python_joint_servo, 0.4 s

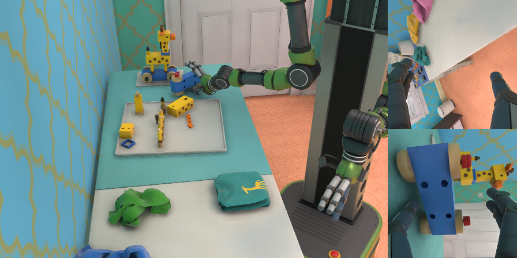R joints 85 -21 100 -21 -36 28, 57 -668 76, -20 -98 -6, -1 -6 100, 114, tips 0 -66 146, 12 65 147, -12 66 146. L joints 0 6 111 0 -109 0, 600 222 178, 75 0 -66, -66 0 -75, 126, tips 0 75 145, 12 -74 147, -12 -74 147. Torso joints 622. Base. Camera 1478 479 1029, -65 -52 -56, -61 79 -4
right.servo_j([1.485, -0.359, 1.745, -0.365, -0.622, 0.497])
right.gripper.move(0.114)
right.move_thumb(0.000, -0.066, 0.146)
right.move_index(0.012, 0.065, 0.147)
right.move_middle(-0.012, 0.066, 0.146)
left.servo_j([0.002, 0.106, 1.944, 0.000, -1.902, -0.003])
left.gripper.move(0.126)
left.move_thumb(0.000, 0.075, 0.145)
left.move_index(0.012, -0.074, 0.147)
left.move_middle(-0.012, -0.074, 0.147)
torso.move(0.622)
base.move(0.000, 0.000, 0.000)

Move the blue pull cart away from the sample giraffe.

right.servo_j([1.498, -0.330, 1.725, -0.346, -0.628, 0.471])
right.gripper.move(0.115)
right.move_middle(-0.012, 0.065, 0.147)
